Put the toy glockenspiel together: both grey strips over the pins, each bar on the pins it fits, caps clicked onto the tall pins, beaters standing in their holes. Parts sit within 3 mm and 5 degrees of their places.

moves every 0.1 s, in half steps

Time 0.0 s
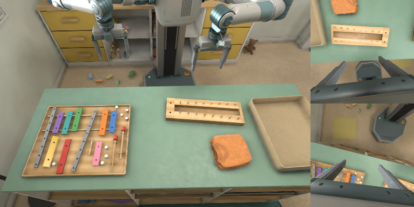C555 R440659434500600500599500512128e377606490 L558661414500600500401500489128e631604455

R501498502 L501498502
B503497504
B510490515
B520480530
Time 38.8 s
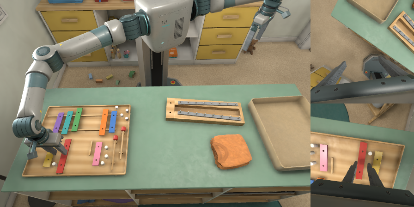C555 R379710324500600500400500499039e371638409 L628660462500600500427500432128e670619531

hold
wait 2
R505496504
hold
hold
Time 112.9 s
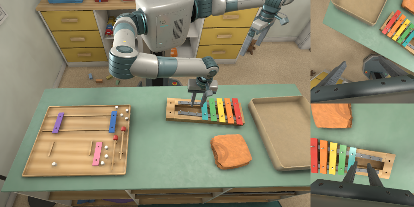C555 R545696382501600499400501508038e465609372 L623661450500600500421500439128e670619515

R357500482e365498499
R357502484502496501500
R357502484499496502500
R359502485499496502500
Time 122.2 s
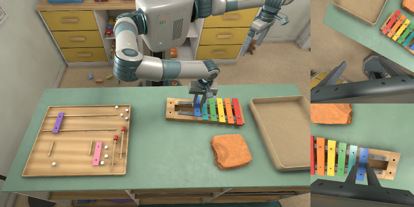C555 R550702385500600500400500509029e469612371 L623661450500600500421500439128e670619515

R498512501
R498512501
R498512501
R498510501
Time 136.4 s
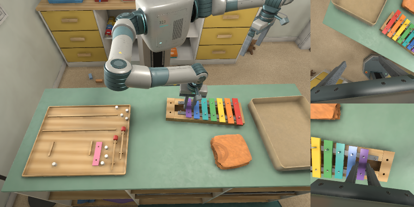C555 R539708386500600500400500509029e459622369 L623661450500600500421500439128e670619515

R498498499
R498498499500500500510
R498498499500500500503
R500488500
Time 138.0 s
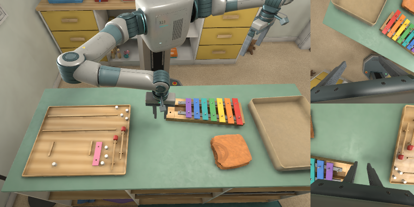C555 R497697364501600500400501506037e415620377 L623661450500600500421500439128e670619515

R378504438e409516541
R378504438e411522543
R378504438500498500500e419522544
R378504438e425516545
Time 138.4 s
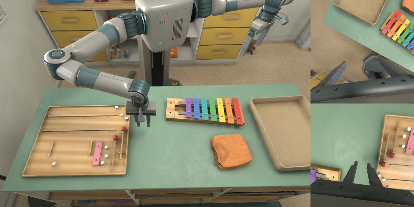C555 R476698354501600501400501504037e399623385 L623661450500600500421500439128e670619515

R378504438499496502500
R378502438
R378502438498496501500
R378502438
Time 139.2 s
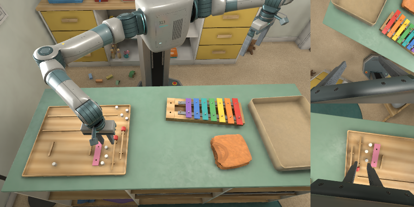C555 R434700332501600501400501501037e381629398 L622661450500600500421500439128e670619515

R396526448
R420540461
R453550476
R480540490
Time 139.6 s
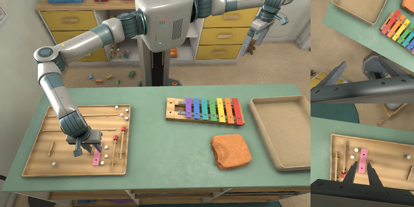C555 R421707325500600501400500500037e380631399 L622660449500600500421500439128e670619515

R496524499
hold
hold
hold
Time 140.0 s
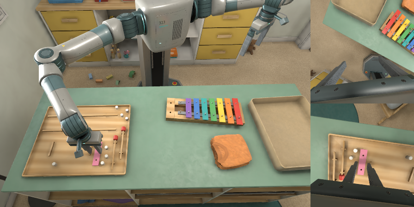C555 R421709325500600500400500500037e380632399 L622661450500600500421500439128e670619515

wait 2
R499512502498498499500
R499528502
R499540502
R501540502
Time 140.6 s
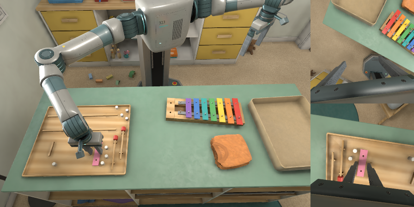C555 R421713325500600500400500499037e380633399 L622661450500600500421500439128e670619515

R501526502
R501512502
hold
hold
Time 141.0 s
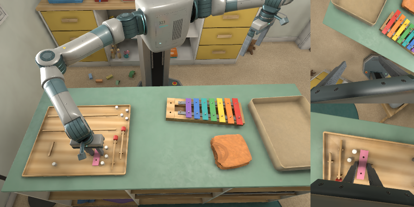C555 R421717325500600500400500499037e380635399 L622661449500600500421500439128e670619515

R499498502500500500486
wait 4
R501498502500500500492
hold
hold
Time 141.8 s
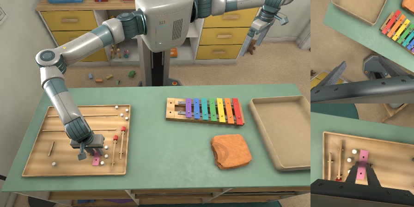C555 R421717325500600500400500499029e380635399 L622661450500600500421500439128e670619515

hold
R499498502
R499498504
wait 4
R499480502
R499458502
R503426503
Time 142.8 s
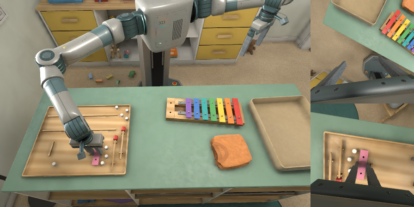C555 R421715325500600500400500499029e379634399 L622661449500600500421500439128e670619515

R510406507e502468501
R532402519
R559414535500502500500
R585442551
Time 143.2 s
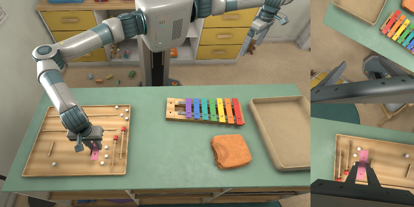C555 R425700328500600499400500499029e379629400 L622660450500600500421500439128e670619515

R603468563
R611486569502502501500
R617494571502504499500
R617496571e538484467
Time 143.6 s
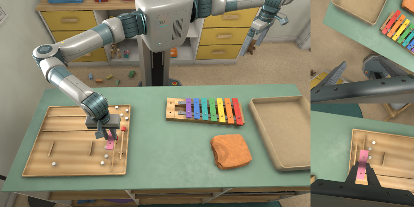C555 R444696338499600499400499500029e382627397 L622661450500600500421500439128e670619515

R617496571501504498500e541482466
R617494571e548480462
R617496571501504498500e556484458
R617496571e565484454
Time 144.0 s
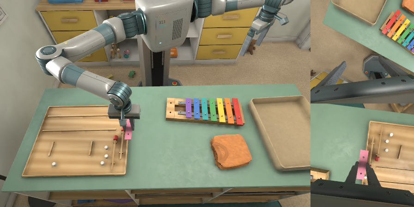C555 R464695350500600499400500503029e389624391 L622661450500600500421500439128e670619515

R617496571e571478454
R615496570500502500500
R615496570500504500500
R615496570
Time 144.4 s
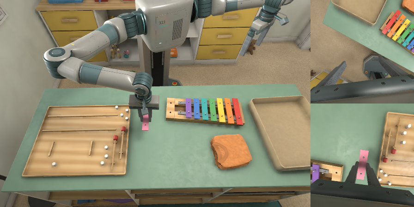C555 R484695362500600499400500504029e402620383 L623661450500600500421500439128e670619515

R615496570502504499500
R615494570e606480457
R615496570501504498500e613476461
R615496570e622478466
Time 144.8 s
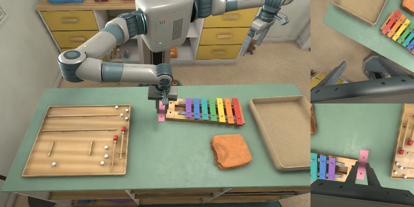C555 R504695373500600500400500506029e420617376 L623661450500600500421500439128e670619515

R613498570e625482471
R608506566501502498500
R598516559
R567532542501502498500
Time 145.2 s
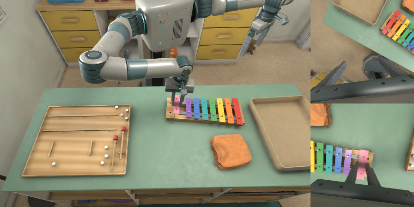C555 R523696385500600499400500508029e441615371 L623661450500600500421500439128e670619515

R537538525
R512530510
hold
hold
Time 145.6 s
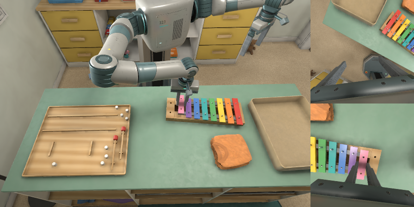C555 R528701388500600500400500508029e447618370 L623661450500600500421500439128e670619515

R498498501500500500500
hold
hold
R498502499
R498508499500502500500
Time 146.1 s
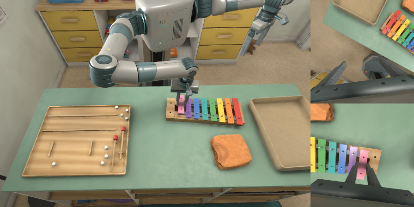C555 R528701387500600500400500508029e447618370 L623661450500600500421500439128e670619515

R498512499
R498512499
R498512499
R498512501
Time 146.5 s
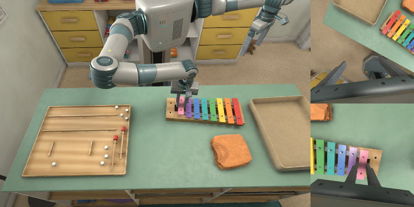C555 R528704387500600500400500509029e447619369 L623661450500600500421500439128e670619515

R498512501
R498512501
R498512501
R498512501
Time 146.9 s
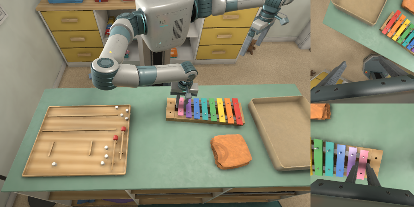C555 R528706387500600500400500509029e447621369 L623661450500600500421500439128e670619515

R498512501
R498510501
R498506501
R498502501
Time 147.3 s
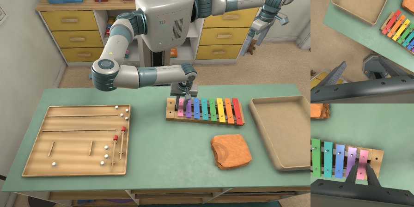C555 R528708387500600500400500509029e447622369 L623661450500600500421500439128e670619515

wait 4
R496500501
hold
hold
R496500501500500500510
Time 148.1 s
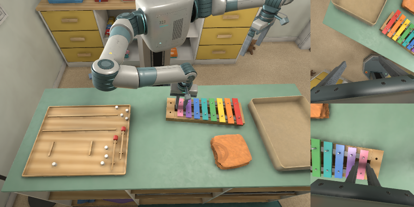C555 R528708387500600500400500509029e447622369 L623661450500600500421500439128e670619515

R496500501500500500503
R496488501
R498468499e497478503
R488446492e481466507
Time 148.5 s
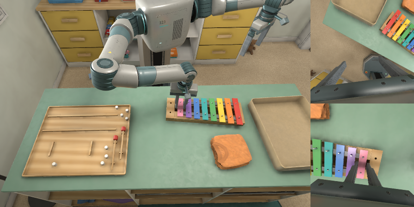C555 R528707387500600500400500509032e447621369 L623661450500600500421500439128e670619515

R467430476e455458512
R440438456500500500493
R414460436500502500500
R397486425
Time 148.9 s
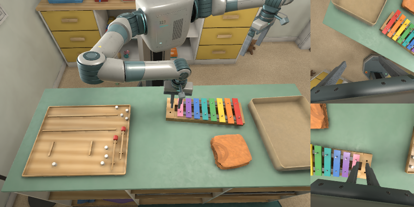C555 R518696379500600500400500510025e436616372 L623661450500600500421500439128e670619515

R390500419500502500500
R386504418500502500500
R388504418e399520532
R388504418500502500500e409514534
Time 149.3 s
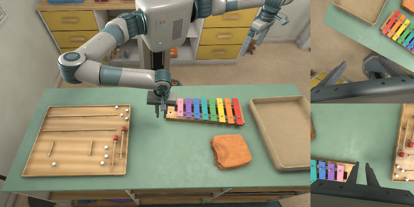C555 R499697365501600500401501511025e416620376 L623661450500600500421500439128e670619515

R389502416
R389502416499502502500
R388502418498502501500
R388504418
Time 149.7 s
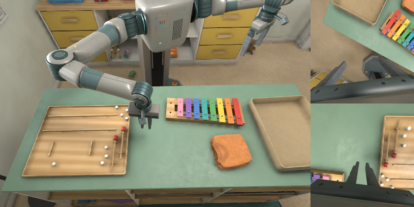C555 R480698350501600500401501512025e402622383 L623661450500600500421500439128e670619515

R388504418498502501500
R388502418499502502500e460512524
R391502417e467508522
R391502417500504500500e474506518
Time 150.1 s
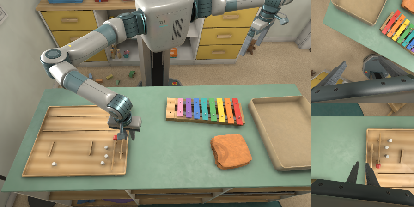C555 R460699336500600501401500513025e394625388 L622661450500600500421500439128e670619515

R391502417
R391502417
R390502419498502501500
R395510422
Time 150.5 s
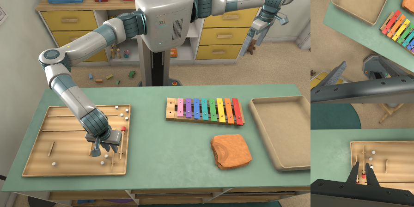C555 R441699322501600501401501514025e391627390 L622661450500600500421500439128e670619515

R404524429
R426540446
R457548467
R483542487
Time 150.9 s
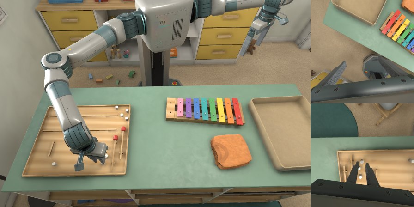C555 R429706313501600501401501515025e391630389 L622661449500600500421500439128e670619515

R499526498
hold
hold
hold
hold
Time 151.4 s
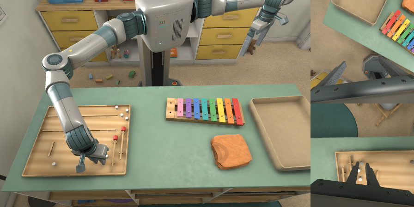C555 R429709312500600500401500515025e392632389 L622661449500600500421500439128e670619515

R499496502
hold
R501494502
Re505494497
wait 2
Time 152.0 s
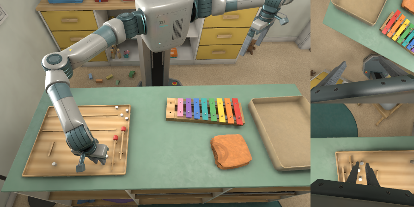C555 R429708312500600500401500515025e392631389 L622660449500600500421500439128e670619515

hold
hold
R501514502500502500500
R503528503
R503540503
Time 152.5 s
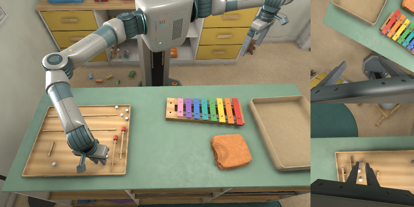C555 R430710313500600500401500515025e392632388 L622661450500600500421500439128e670619515

R501540502
R501528502
hold
hold
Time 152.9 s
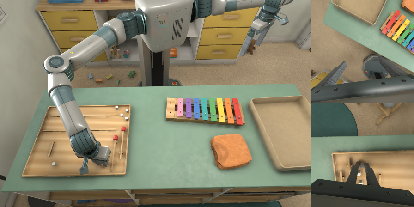C555 R430716313500600500401500515025e392634388 L622661449500600500421500439128e670619515

hold
R499496502500500500483
hold
hold
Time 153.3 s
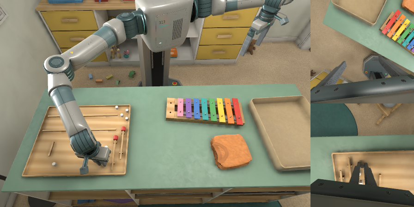C555 R430716313500600500401500515015e392634388 L622661450500600500421500439128e670619515

hold
R499498502
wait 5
R501500502
hold
hold
R499480502
R501456502
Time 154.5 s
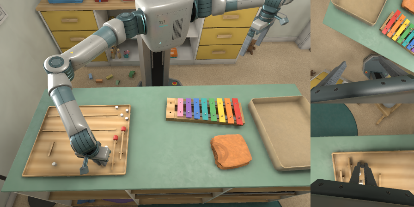C555 R430715313500600500401500515015e392634388 L622661449500600500421500439128e670619515

R503424503
R510406507
R535404514e509460498
R564416522500502500500
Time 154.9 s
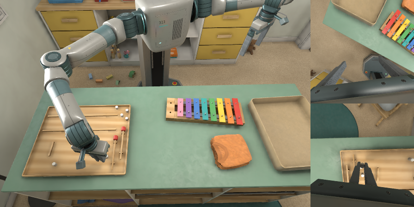C555 R432702313501600500401501516015e392629389 L622660450500600500421500439128e670619515

R595442533499504502500
R614468539502506501500
R625488544502506501500
R629494545
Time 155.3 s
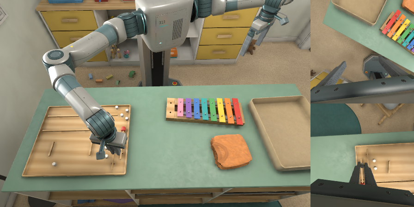C555 R452695320499600500402499519015e397625386 L623661450500600500421500439128e670619515

R629496545500504500500e557486468
R629496545501506498500e561486468
R629496545501506498500e568484467
R629496545501506498500e574488465
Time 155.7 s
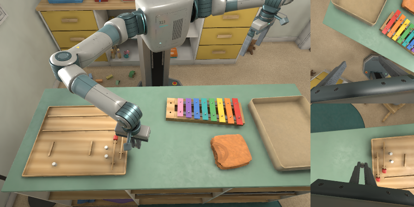C555 R475695327500600500402500522015e406622381 L623661450500600500421500439128e670619515

R629498545500506500500e580486467
R629496543
R627498544500506500500
R627496542
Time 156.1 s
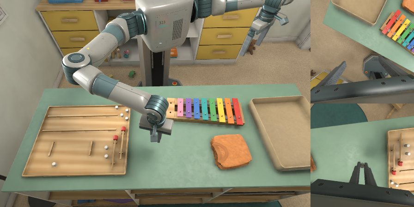C555 R497694334499600500403499525015e421620375 L623661450500600500421500439128e670619515

R627496544501506498500
R629496545501506498500
R629496545501506498500e609488481
R627498544499506498500
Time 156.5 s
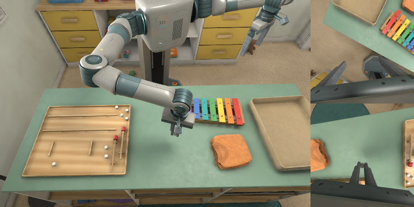C555 R519694342499600501404499529015e437618371 L623661450500600500421500439128e670619515

R627496542
R627496542498506499500
R627496542500506500500
R627498544500506500500
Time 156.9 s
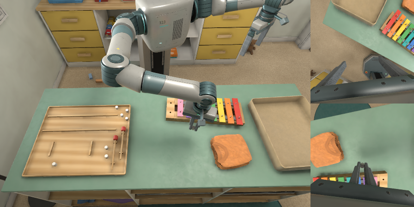C555 R541694349499600500405499532015e457617370 L623661450500600500421500439128e670619515

R627498544501504498500
R627496544499504498500
R627496544499506498500
R625496544
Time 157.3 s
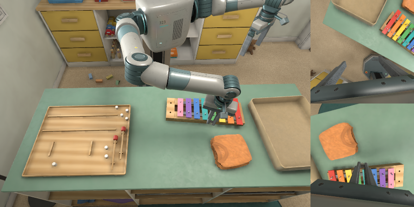C555 R564694356500600500406499535015e478617372 L623661450500600500421500439128e670619515

R625498542500506500500
R625496542500506500500
R627496544499506498500
R625498544499506498500
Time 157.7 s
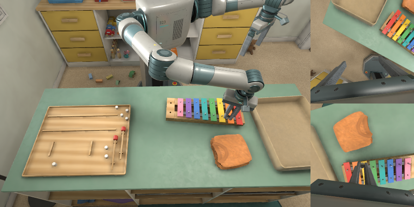C555 R586693363499600501407499538015e500619379 L623661450500600500421500439128e670619515

R619508542
R606518536498504499500
R574532525
R540538513
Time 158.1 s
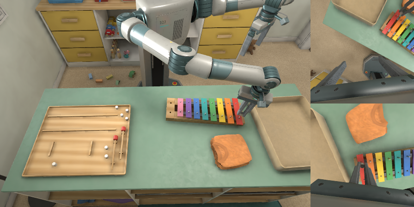C555 R603697369499600500408499540015e520624390 L623661450500600500421500439128e670619515

R511530505499502498500
hold
hold
hold
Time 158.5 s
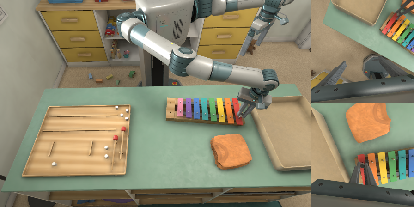C555 R604700369500600500409500541015e521626391 L623661450500600500421500439128e670619514

R498498501
hold
R496502501
R496506501
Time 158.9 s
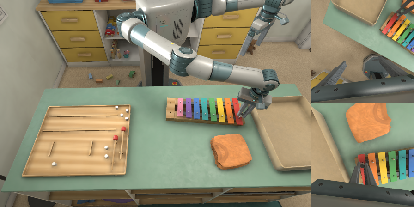C555 R604700369500600500409500540015e522627391 L623661450500600500421500439128e670619515

R496510501
R496510501
R496510501
R496508501
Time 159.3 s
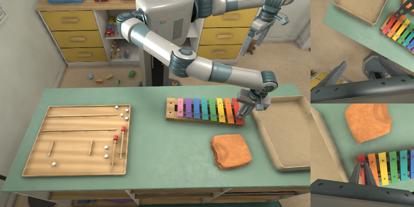C555 R604703369500600500409500540015e521628391 L623661450500600500421500439128e670619515

R496510501
R498510501
R498510501
R498508501
